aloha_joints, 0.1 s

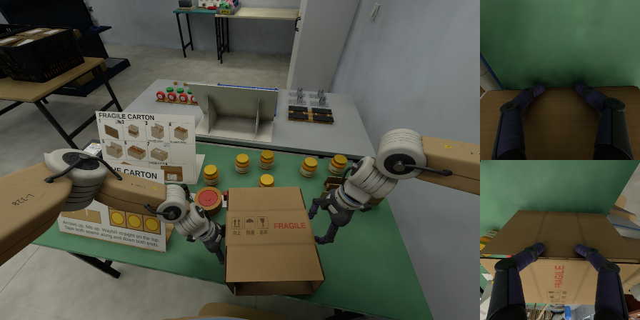R joints 83 29 -101 94 -64 0 -36, 382 -162 170, -4 24 -97, -99 -17 0, 50, tips 0 -34 146, 0 33 147. L joints 65 20 -120 83 -24 -10 -24, 336 84 17, 7 -42 -90, 99 17 0, 51, tips 0 34 146, 0 -33 147. Torso joints 607. Base. Camera 97 11 717, 68 11 -72, 16 -99 0
[1.129, 0.355, -2.102, 1.453, -0.414, -0.178, -0.424, 0.40, 0.000, 0.034, 0.146, 0.000, -0.033, 0.147, 1.450, 0.505, -1.768, 1.640, -1.121, 0.006, -0.624, 0.40, 0.000, -0.034, 0.146, 0.000, 0.033, 0.147, 0.607, 0.000, 0.000, 0.000]

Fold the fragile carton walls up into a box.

[1.078, 0.431, -2.103, 1.455, -0.269, -0.118, -0.528, 0.41, 0.000, 0.035, 0.146, 0.000, -0.034, 0.148, 1.422, 0.420, -1.752, 1.619, -1.110, -0.018, -0.568, 0.40, 0.000, -0.034, 0.146, 0.000, 0.033, 0.147, 0.607, 0.000, 0.000, 0.000]
